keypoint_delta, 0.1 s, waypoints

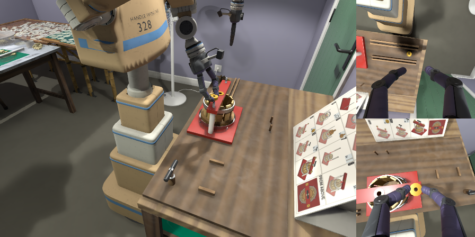R 123 382 628, 41 87 -28, -54 -2 -84, 20, tips 0 -18 145, 0 18 145. L 273 344 1103, -1 100 0, 22 0 98, 40, tips 0 29 146, 0 -28 147. Base. Camera 1394, 0 61 79, 100 0 0

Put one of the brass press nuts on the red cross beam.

R502499497492501490507502514t500518492i500473488 L500500500499500497501501506t500500500i500500500 B500500499
